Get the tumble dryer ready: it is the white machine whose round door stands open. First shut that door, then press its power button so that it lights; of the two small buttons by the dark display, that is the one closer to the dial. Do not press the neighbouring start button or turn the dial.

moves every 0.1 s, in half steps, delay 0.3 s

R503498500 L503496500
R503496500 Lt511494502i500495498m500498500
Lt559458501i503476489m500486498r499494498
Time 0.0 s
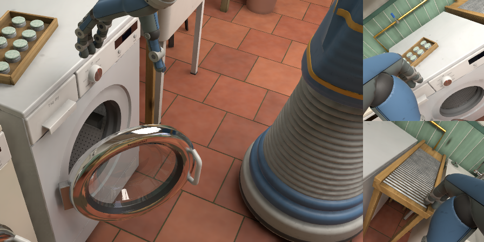C544 R510672619500600500408500540153t526483696i537667699m507668700r478668694e611534657 L480657469500600500592500461154t526517696i537333698m507332700r478331694e570509486

Lt592411479i506455473m500464493r498481493
Lt578373447i509448462m501437473r494454477
Lt513367427i506465471m501444467r494455474
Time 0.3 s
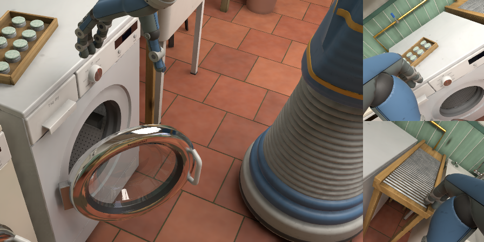C544 R510672619500600500408500540153t526483696i537667699m507668700r478668694e611534657 L480657469500600500592500460154t535513698i537331698m507331700r478331694e570509486

Lt470406444m501467475r494465473
Lt471458475i501491491m500488488r497486487
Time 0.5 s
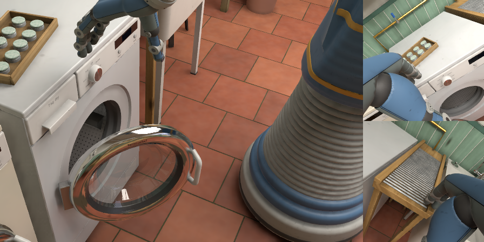C544 R510672619500600500408500540153t526483696i537667699m507668700r478668694e611534656 L480657469500600500592500461125t610453688i541301682m507303695r476317689e570509486

Lt488491496i499497497m500499499r499495495
Lt496514512i490533525m499533523r501517514
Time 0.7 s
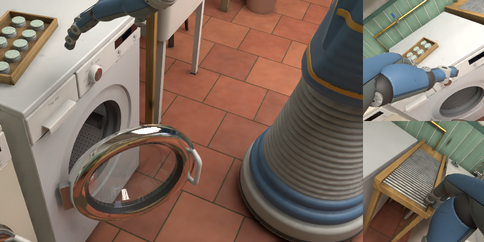C544 R510672619500600500408500540153t526483696i537667699m507668700r478668694e611534657 L480657469500600500592500461065t621362634i545281666m508263670r472282669e570509486

Lt487535520i484589543m499617531r504583533
L504496502t470556516i488618533m502659476r509643496
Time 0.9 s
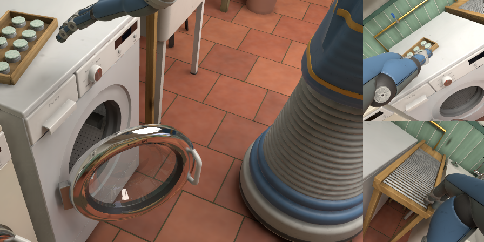C544 R510672619500600500408500540153t526483696i537667699m507668700r478668694e611534656 L480657469500600500592500461046t600339621i546277662m508257664r470273660e570509486

Lt452567497i498600507m504622429r510632433
Lt457554491i502554494m504549431r507569419
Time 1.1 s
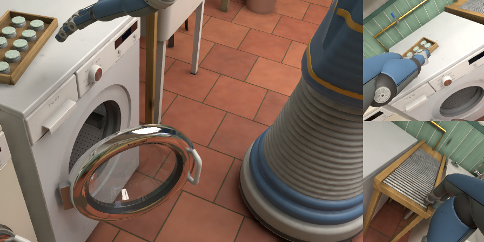C544 R510672619500600500408500540153t526483696i537667699m507668700r478668694e611534656 L480657469500600500592500460031t596347631i538300682m507281683r471286671e570509487

Lt473529493
Lt488508491i501508498m500501492r501500488
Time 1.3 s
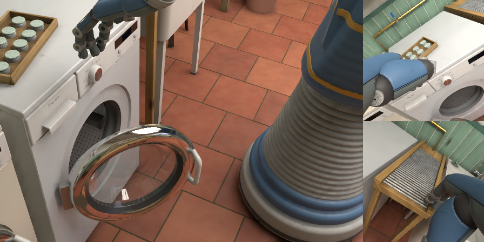C544 R510672619500600500408500540153t526483696i537667699m507668700r478668694e611534656 L480657469501600500592499460000t575384642i529386705m508408671r477399677e570509487

Lt495504495i501505499m500500497r500499496
L509502498498504504500
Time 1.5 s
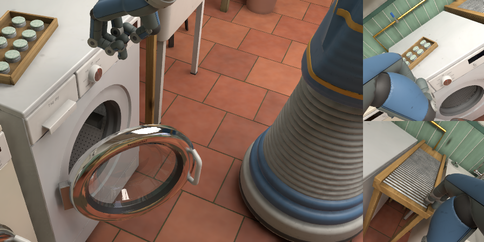C544 R510672619500600500408500540153t526483696i537667699m507668700r478668694e611534656 L480657469500600500592500461000t547424637i531417700m510429624r481436614e570509486

L519510495496510508500t498502498r500500498
L533524490494518515500t499500498i500502499
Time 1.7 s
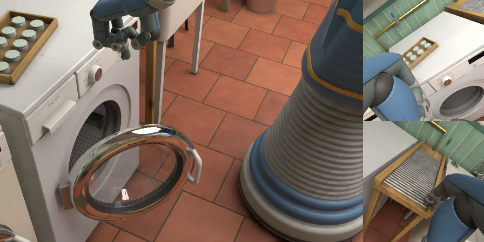C544 R510672618500600500408500540153t526483696i537667699m507668700r478668694e611534656 L480657469500600500592500461000t540427632i531420699m510430621r482436609e570509486

L541538488493524521500
L551552488493530523500
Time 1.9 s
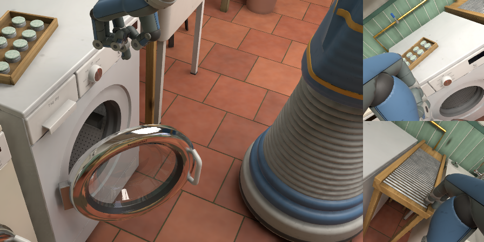C544 R510672619500600500408500540153t526483696i537667699m507668700r478668694e611534656 L480658468499600499591500459000t538430630i532421699m510430620r482435607e570509485

L554558488491534527500
L554562488489538529500
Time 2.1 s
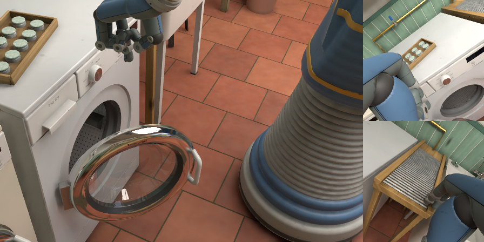C544 R510672619500600500408500540153t526483696i537667699m507668700r478668694e611534657 L483660467495600498589503454000t538430629i532423698m510430620r482435607e571509479

L553566489489538529500
L552568492488538527500
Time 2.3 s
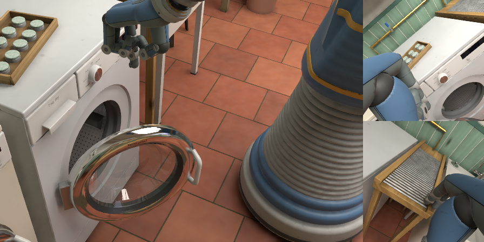C544 R510672618500600500408500539153t526483696i537667699m507668700r478668694e611534657 L486664466487599496584509447000t537431629i532424698m510430620r482435607e570510474

L552570492488536527500
L551570493488538527500
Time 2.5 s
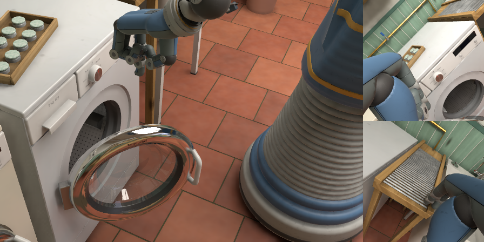C544 R510672619500600500408500540153t526483696i537667699m507668700r478668694e611534657 L490670465478597495576514437000t537431629i532424698m510430620r482435607e567514469

L551570493488538527500
L549572492488538527500
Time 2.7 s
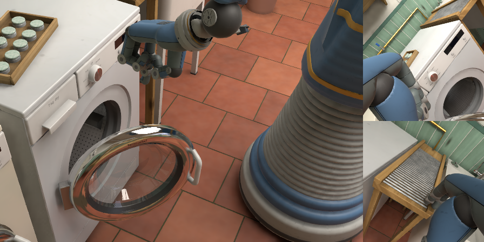C544 R510672619500600500408500540153t526483696i537667699m507668700r478668694e611534657 L494676464469595495568518429000t537431629i532424698m510430620r482435607e562518464

L549572494489536529500
L549574494491536527500
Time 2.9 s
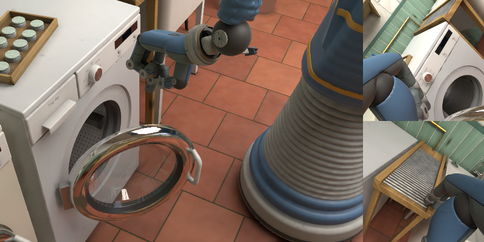C544 R510672619500600500408500539153t526483696i537667699m507668700r478668694e611534657 L497682464460592495558521421000t537431629i532424698m510430620r482435607e558525459

L548572496491538527500
L546574494490538526500
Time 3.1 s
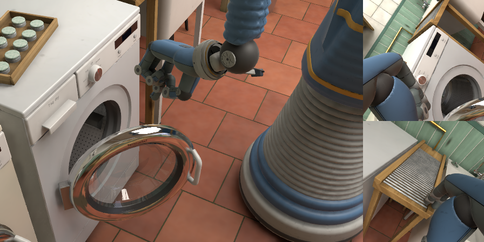C544 R510672618500600500408500539153t526483696i537667699m507668700r478668694e611534657 L501688463452588497547523414000t537431629i532424698m510430620r482435607e554532453

L545574495488538527500
L544574498488536527500e478606436
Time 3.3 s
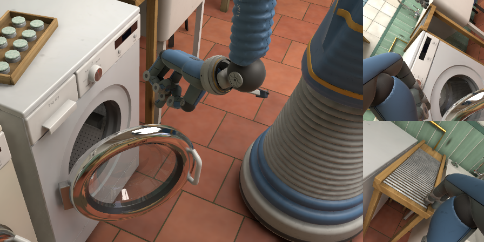C544 R510672619500600500408500539153t526483696i537667699m507668700r478668694e611534657 L504694463444583500535524409000t537431629i532424698m510430620r482435607e550541446

L544574498488536527500
L544574498488536527500
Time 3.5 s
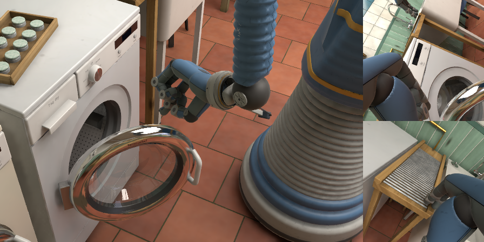C544 R510672618500600500408500540153t526483696i537667699m507668700r478668694e611534657 L507700463438578504523523405000t537431629i532424698m510430620r482435607e548550441

L542574498488538527500
L540574499490538526500
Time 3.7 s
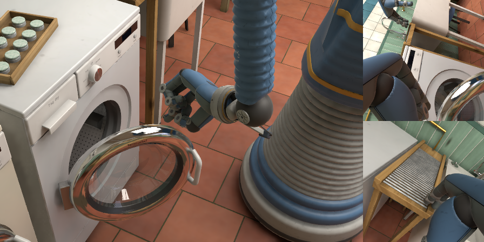C544 R510672619500600500408500540153t526483696i537667699m507668700r478668694e611533657 L510706463432573509510521403000t537431629i532424698m510430620r482435607e546559435

L540574499490538526500
L540574502488536527500
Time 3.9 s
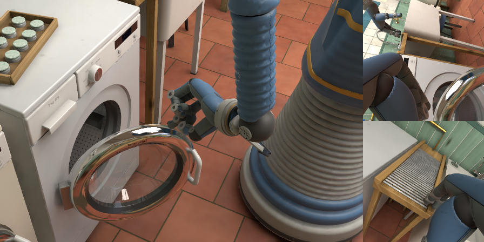C544 R510672619500600500408500539153t526483696i537667699m507668700r478668694e611534657 L514713463427567514498518402000t537431629i532424698m510430620r482435607e546568430

L538576503488536527500
L535576506488536527500e504596476
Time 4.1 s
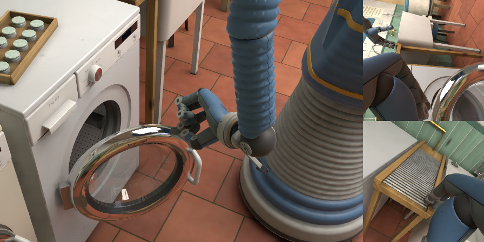C544 R510672619500600500408500540153t526483696i537667699m507668700r478668694e611534657 L517719463423561520486514402000t537431629i532424698m510430620r482435607e546576426

Re492510496 L533576507487538526500e505590483
L531576511487538526500
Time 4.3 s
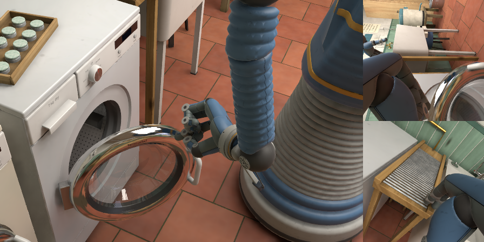C544 R510672619500600500408500540153t526483696i537667699m507668700r478668694e611534657 L519725464421554527474510404000t537431629i532424698m510430620r482435607e546585423

L530574515487538526500
L525572521487536526500
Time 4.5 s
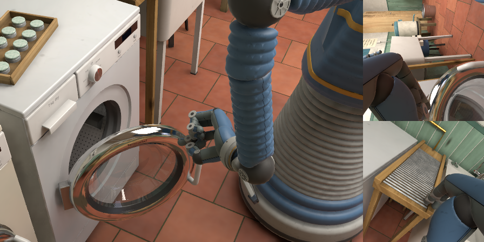C544 R510672619500600500408500540153t526483696i537667699m507668700r478668694e611534657 L522732465419548534463504407000t537431629i532424698m510430620r482435607e547593420

L516568530486536524500
L503556543486536524500
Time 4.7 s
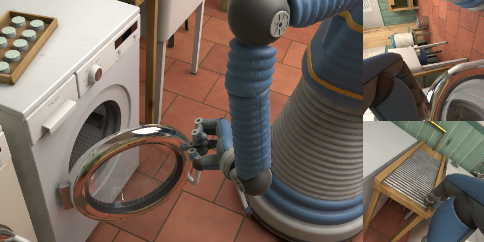C544 R510672619500600500408500540153t526483696i537667699m507668700r478668694e611534657 L525738466419542541453497412000t537431629i532424698m510430620r482435607e548601419

L491540553486536524500
L480520562488530520500
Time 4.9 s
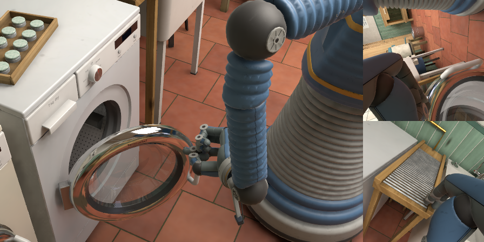C544 R510672619500600500408500540153t526483696i537667699m507668700r478668694e611534657 L527744468421537549445490417000t537431629i532424698m510430620r482435607e547608421

L477508564490520516500
L476500570
